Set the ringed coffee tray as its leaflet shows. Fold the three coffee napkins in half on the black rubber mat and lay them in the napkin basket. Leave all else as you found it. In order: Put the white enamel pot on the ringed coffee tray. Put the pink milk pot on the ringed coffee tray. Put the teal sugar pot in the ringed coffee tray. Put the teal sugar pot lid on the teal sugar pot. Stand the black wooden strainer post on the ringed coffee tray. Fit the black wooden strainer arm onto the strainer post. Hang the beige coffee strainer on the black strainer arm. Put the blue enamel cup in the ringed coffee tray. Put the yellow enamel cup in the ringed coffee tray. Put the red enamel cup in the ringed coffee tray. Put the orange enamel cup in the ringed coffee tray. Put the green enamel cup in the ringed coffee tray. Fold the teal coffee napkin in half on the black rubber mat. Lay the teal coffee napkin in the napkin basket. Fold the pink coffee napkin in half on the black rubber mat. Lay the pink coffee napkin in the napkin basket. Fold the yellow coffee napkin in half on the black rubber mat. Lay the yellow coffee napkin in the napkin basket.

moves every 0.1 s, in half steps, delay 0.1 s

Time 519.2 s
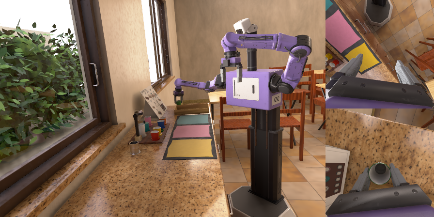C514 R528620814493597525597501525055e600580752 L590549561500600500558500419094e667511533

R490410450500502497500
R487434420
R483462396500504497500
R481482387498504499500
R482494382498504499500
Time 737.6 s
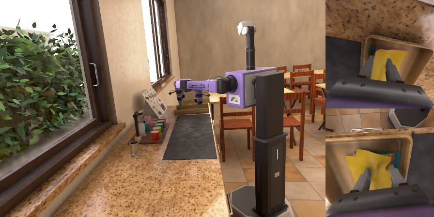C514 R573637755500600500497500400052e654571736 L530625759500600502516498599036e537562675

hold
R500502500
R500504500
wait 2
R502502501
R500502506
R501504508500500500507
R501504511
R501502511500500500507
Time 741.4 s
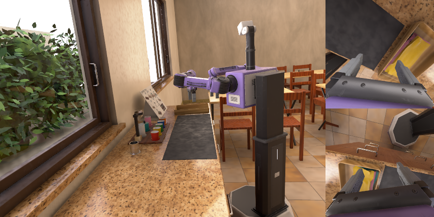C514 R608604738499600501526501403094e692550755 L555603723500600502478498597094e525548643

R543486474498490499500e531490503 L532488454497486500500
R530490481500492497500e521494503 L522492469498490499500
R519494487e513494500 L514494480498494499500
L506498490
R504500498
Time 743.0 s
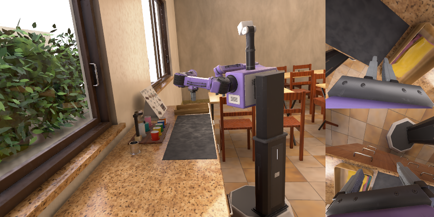C514 R616601733500600500532500405094e697548755 L555604725500600500478500598018e525548646

L455524574502522501500
L455526574502522501500
L453526576502522501500e520526559
L453524576502522501500
L453524576503520500500
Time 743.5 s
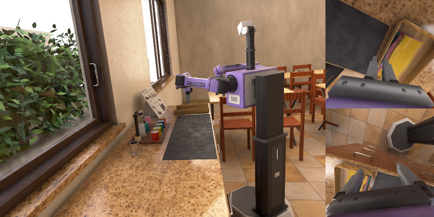C514 R616601733500600500532500405094e697548755 L543611744500600499497501600018e530553663

L455526574503520500500
L455530574502520501500
L459538570502520501500
L466554558502516501500
L478568541
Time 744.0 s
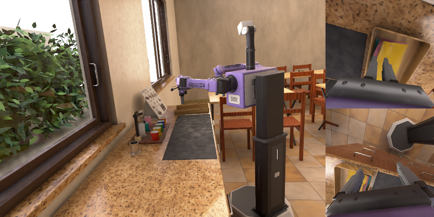C514 R616601733500600500532500405094e697548755 L533618760501600499513501599018e540559679

Re500502500 L486574520503504503500e520544523
L490570502
L495558488
L494544479
L496528480
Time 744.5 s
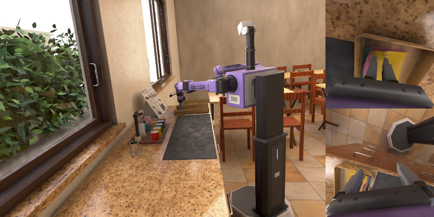C514 R616601733500600500532500405094e697548755 L530633763500600500516500599018e541567680

L496516486
L501508493
hold
hold
hold
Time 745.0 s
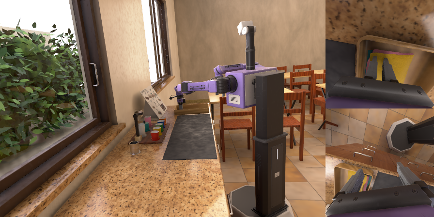C514 R616601733500600500532500405094e697548755 L530636760500600500516500599018e540567678

hold
L500500500
L498504499
L500510497
L498512496
L500510497
L500508497
hold
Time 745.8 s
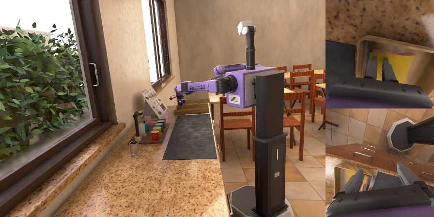C514 R616601732500600500532500405094e697548755 L530637760500600500516500599018e539567678

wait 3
L498506499
hold
hold
L500498497
L500486497
L498466499
L500442500
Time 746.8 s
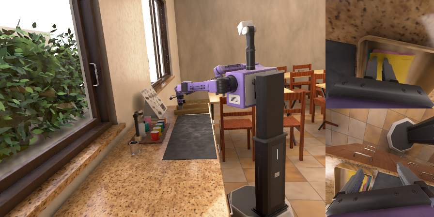C514 R616601733500600500532500405094e697548755 L530636760500600500516500599018e539566677

L503420497
L506408492500498500500
L516412475498492499500e479462472
L529424457498486499500
L540442437498482499500
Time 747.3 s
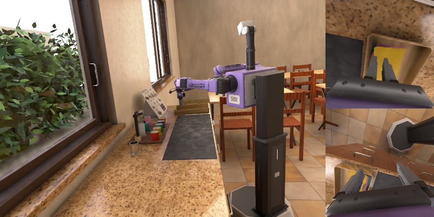C514 R616601733500600500532500405094e697548756 L532618757500600500513500599018e535557672

L551460425498478499500
L556470419498476499500
L557476417498476499540
L557476417498476499540e476480435
L557476417497476497540e481482436
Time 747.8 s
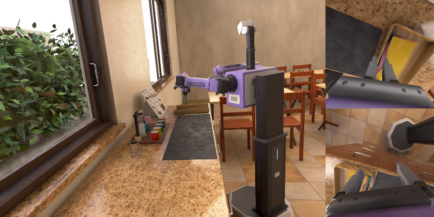C514 R616601733500600500532500405094e697548756 L543609740500600501496499600048e528550656

L556476416496474499536e484486439
L557476417496474499500
L552478424497478500500
L549480431498480499500
L540484444498484499500
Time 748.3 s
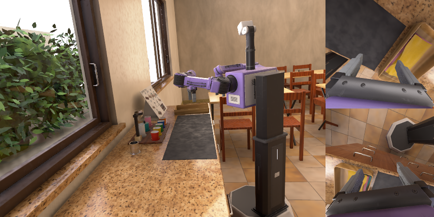C514 R616601733500600500532500405094e697548756 L555604722500600500477500597094e525547643

L531486455498486499500
L522492469498490499500
L514494480498494499500
L509498489
hold
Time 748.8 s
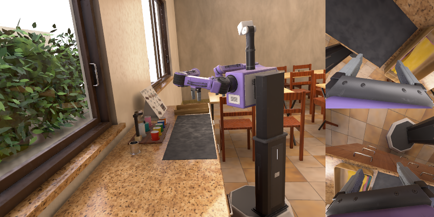C514 R616601733500600500532500405094e697548756 L561601714500600500469500595094e525545638

hold
hold
hold
hold
hold
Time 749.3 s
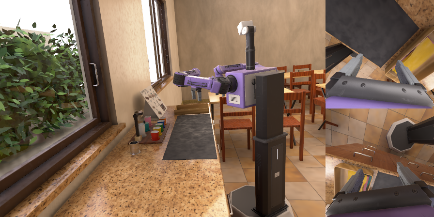C514 R616601733500600500532500405094e697548756 L561601714500600499469501595094e525545638

hold
hold
hold
hold
hold
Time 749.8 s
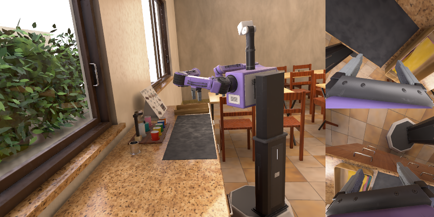C514 R616601733500600500532500405094e697548756 L561601714500600499469501595094e525545638

done
